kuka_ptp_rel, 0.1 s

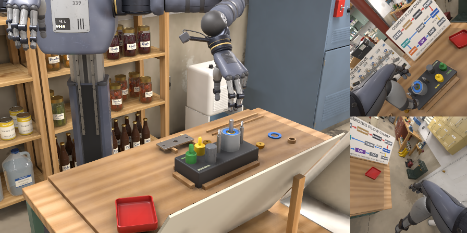R joints 113 21 -87 105 -103 91 -96, 506 -5 1224, 0 0 -100, 100 0 0, 96, tips 15 -12 123, 21 106 124, 4 106 125, -13 107 122, -28 104 102. L joints 95 91 -101 115 58 -62 56, 474 477 1039, -1 0 -100, -92 -39 1, 66, tips 15 -6 124, 24 -87 126, 7 -87 125, -10 -41 65, -21 -39 59. Torso joints 763. Base. Camera 1510 294 1445, -92 4 -40, 4 100 0

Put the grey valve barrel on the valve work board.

R: PTP_REL {A1 0.02, A2 0.07, A3 0.02, A4 0.12, A5 0.01, A6 0.02, A7 0.05}
L: PTP_REL {A1 -2.13, A2 -0.82, A3 -1.22, A4 -1.44, A5 -1.84, A6 3.18, A7 1.18}
L: GRIP(66.4)
